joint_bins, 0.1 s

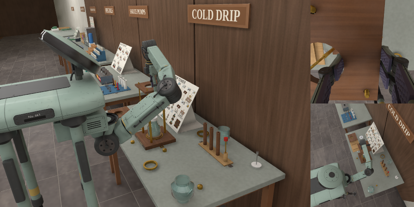R joints 13 119 -66 88 -64 112 86, 596 287 371, 7 0 -100, 0 -100 0, 55. Torso joints 599. Base. Camera 63 -1038 854, 34 86 -38, 92 -39 -7

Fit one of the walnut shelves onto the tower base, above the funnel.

130 124 126 135 126 123 131 97 128 128 128 128
